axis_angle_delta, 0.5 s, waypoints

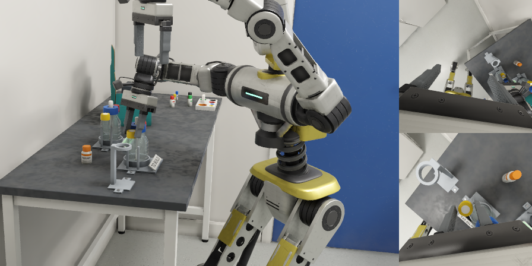R 362 -263 132, 26 7 -96, 25 -97 0, 42. L 467 34 415, 0 0 -100, 0 -100 0, 110. Base. Camera 1062 1106 592, -55 -79 -28, -83 56 5

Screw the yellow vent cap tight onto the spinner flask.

right position: 0.0 0.0 -0.1; rotation: -0.23 0.49 0.84 26.2
left position: 0.0 0.0 0.0
base: 0.0 0.0 0.0
